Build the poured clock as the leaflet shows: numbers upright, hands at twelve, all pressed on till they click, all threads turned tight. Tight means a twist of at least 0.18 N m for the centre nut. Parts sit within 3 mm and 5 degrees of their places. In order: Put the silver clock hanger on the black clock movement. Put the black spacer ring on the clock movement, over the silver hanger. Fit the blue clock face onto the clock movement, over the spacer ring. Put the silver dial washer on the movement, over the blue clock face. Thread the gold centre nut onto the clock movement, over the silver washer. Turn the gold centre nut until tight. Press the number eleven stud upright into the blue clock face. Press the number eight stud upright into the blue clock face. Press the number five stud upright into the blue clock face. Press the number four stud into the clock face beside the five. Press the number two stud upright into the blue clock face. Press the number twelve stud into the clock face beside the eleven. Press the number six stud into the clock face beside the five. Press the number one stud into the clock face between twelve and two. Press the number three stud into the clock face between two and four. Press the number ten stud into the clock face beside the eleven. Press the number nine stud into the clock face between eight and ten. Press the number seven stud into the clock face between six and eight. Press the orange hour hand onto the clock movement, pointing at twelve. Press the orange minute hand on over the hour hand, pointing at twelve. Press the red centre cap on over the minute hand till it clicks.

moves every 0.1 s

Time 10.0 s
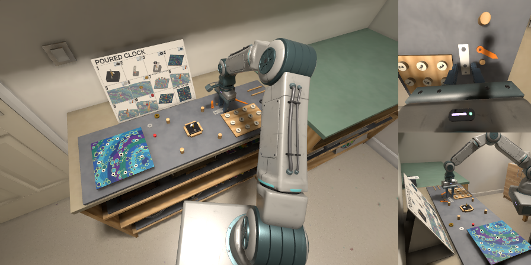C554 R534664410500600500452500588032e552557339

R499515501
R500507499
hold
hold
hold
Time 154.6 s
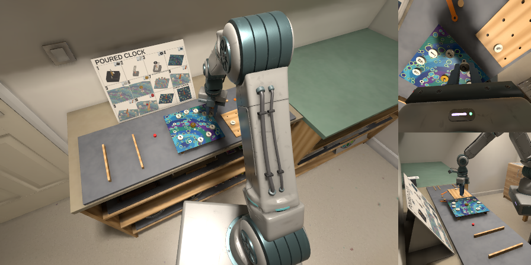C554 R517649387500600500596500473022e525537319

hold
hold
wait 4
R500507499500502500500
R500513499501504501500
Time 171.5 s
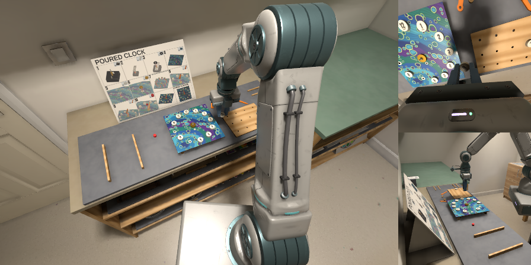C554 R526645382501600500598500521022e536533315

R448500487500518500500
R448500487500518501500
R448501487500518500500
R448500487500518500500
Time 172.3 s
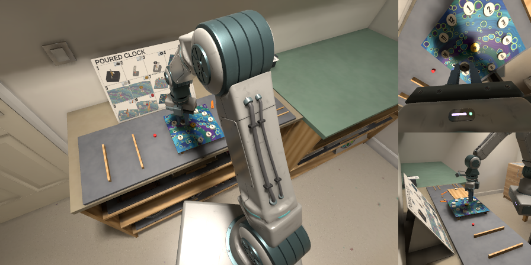C554 R485646372500600500596500471022e514534309

R468504492501511501500
R478508495501507501500
R489509497500504500500
R496507499
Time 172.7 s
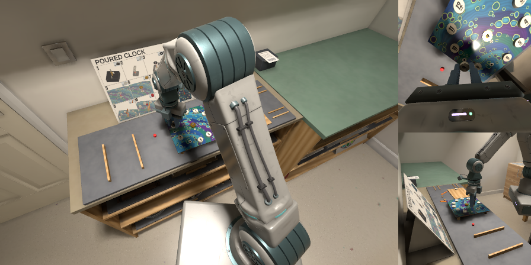C554 R477648370500600500592500462022e508536309

R500504500
hold
hold
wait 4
R500506500500502500500
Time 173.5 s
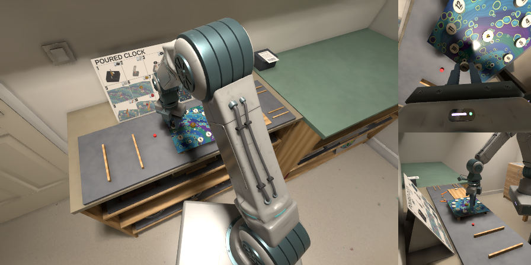C554 R476649370500600500592500461022e508537309

R500513499501504500500
R500517499
R499515499
R500513500
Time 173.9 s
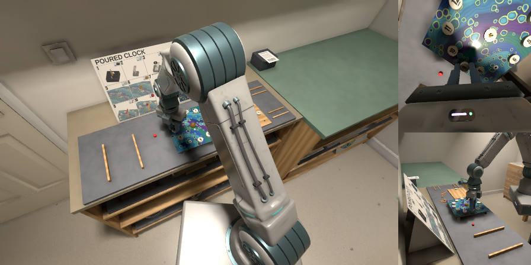C554 R476655370500600501591500458022e506539311

R500511500
R500509500
R500508500
R500508500
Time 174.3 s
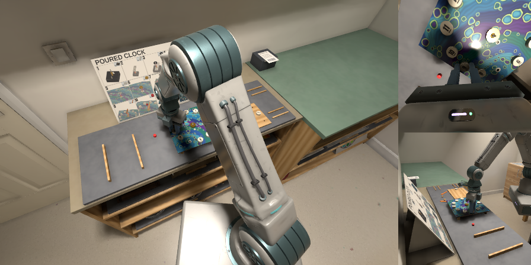C554 R476658370500600501591501458022e505540313

R500511500
hold
R500509500
R500504500499500500500
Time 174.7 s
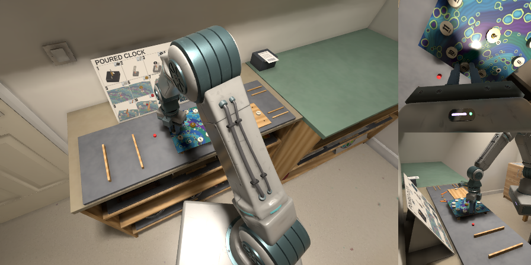C554 R476659370500600501591501458022e505541313

R500499500
R500498500
hold
hold
R500498500500500500510
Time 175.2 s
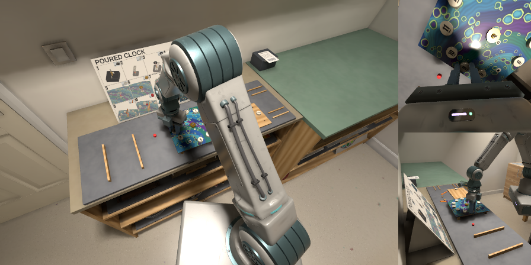C554 R476658370500600501591501458022e505540313

R500498500500500500509
hold
hold
R501493500
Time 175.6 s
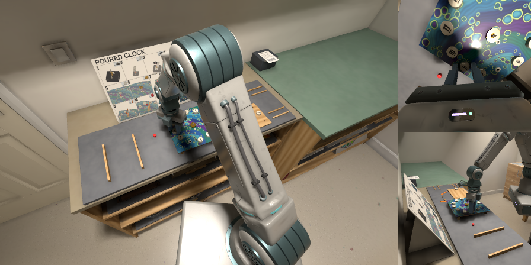C554 R476658370500600501591501458031e505540313

R501481500
R510474503500498500500
R526476508500494500500
R541484513500490500500
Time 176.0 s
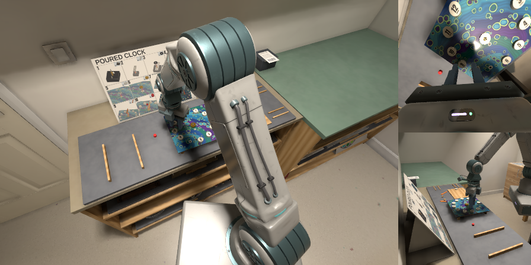C554 R479650371500600501592501460031e510536310

R548493516500488500500
R551498516499488500500
R552500516499488500500
R551500516500488500500
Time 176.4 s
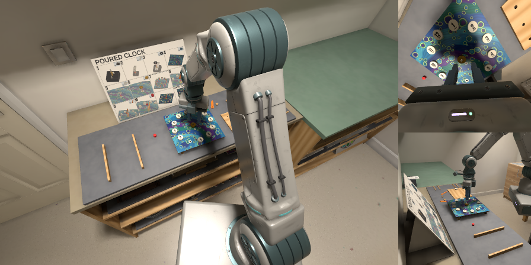C554 R501648378499600500598501478031e521534313

R551500516500488500500
R551500516500488500503
R552500517500488500500
R551500516500487499500
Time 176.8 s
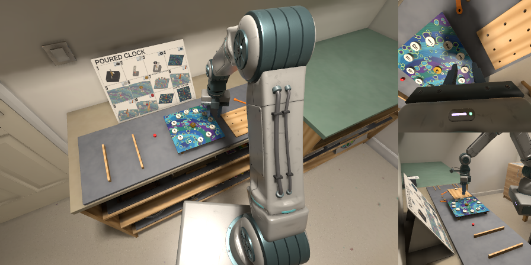C554 R522648384499600500600501495034e532534317

R551500516500487499500
R551500516500488500500
R551500516500488500500
R551500517500488500500
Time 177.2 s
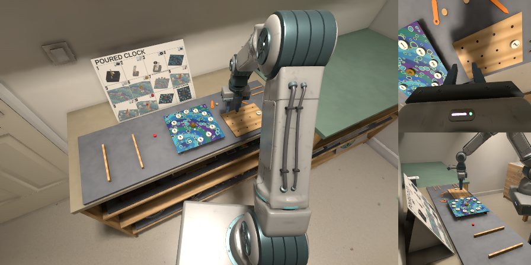C554 R541647390500600500599500511034e543537321

R551500517500488500500
R552500517500488500500
R551501516500488500500
R548505515500488500500
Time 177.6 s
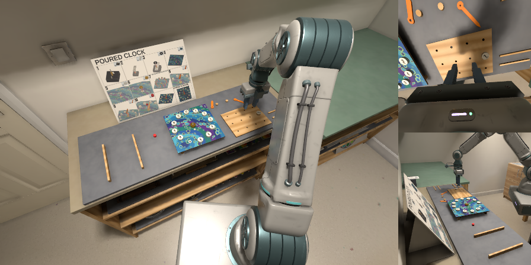C554 R565647398500600500595500531034e554542325

R544512514500489500500
R532519510501492500500
R516524505
R504520501
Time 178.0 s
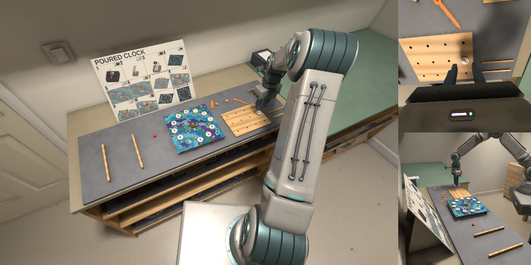C554 R578654402499600500591500542034e562548330

R500511500
hold
hold
hold
hold
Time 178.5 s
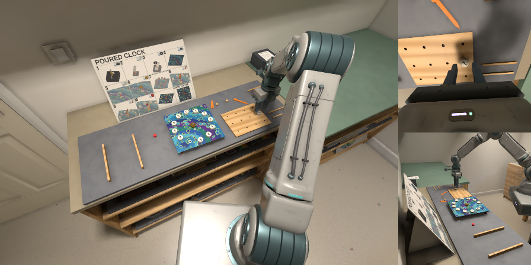C554 R578657402500600500591500541034e562550331

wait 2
R500508499
R500516499499500500500
R500517499
R500512501
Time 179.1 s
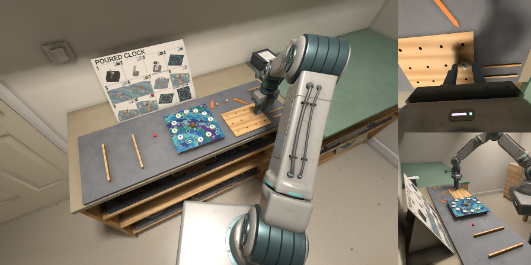C554 R578661401500600500591500541034e563552333

R500506500
hold
hold
R500499499500500500481
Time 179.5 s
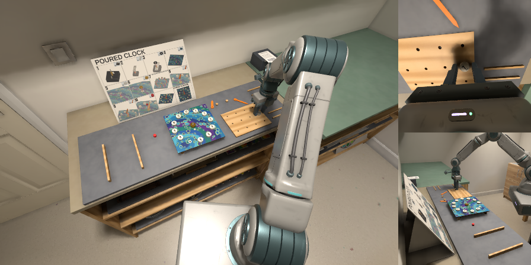C554 R578663402500600500591500541034e563553334

hold
R500500500
hold
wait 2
R500486500500500500504
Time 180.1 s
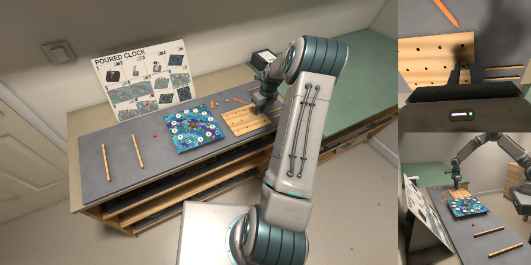C554 R578663402500600500591500541022e563553334

R498473499
R486466493501504500500e485478485
R472472485500508500500
R459482479500512500500
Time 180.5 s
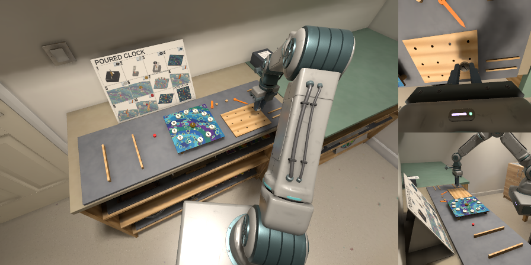C554 R573652399500600500593500536022e557545328

R453493474499514500500
R450498472499514500500
R449499473500514499500
R449499473500514500500
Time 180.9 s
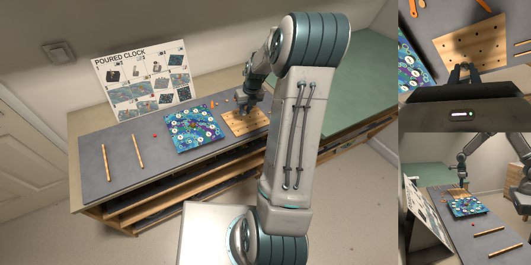C554 R553650388500600500599500517022e546537321

R450499472500515500500
R451498472500515500500
R450498473500514500500
R450499473499514500500
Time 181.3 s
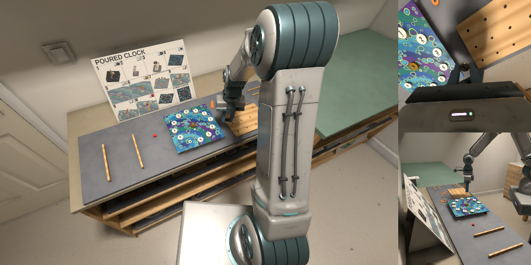C554 R532650377500600501600500496022e535532313

R450499473499514500500
R449499473500515500500
R450499473500515500500
R454500474500513500500
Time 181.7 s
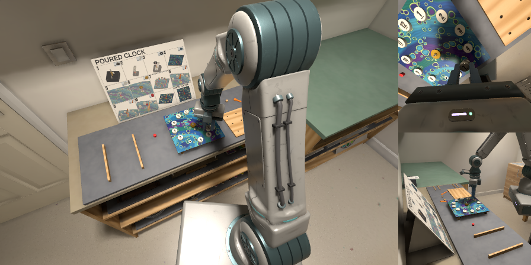C554 R511650366500600500597500475022e525529306

R459499478500512500500
R467499482500510500500
R475499486500507500500
R483500491500505501500
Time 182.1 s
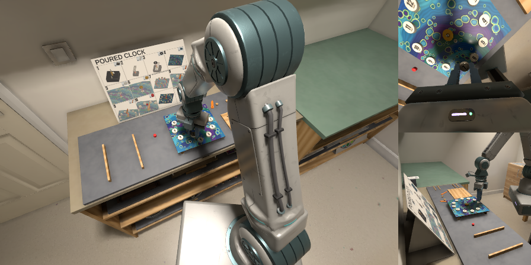C554 R497649358501600500592499462022e518528302

R490500495
R495500497
hold
hold
